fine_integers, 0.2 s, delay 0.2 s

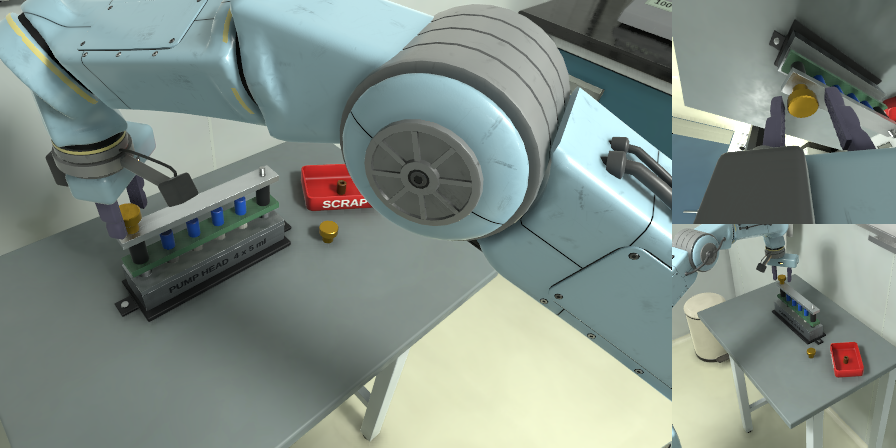R 712 249 150, 0 0 -100, 65 -76 0, 41. Camera 297 335 527, 50 -52 -69, -65 -75 8
71248,24892,14997,-29454,-10891,-43,4062

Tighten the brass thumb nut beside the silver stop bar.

70980,23646,14999,-23097,-21261,-20,2263
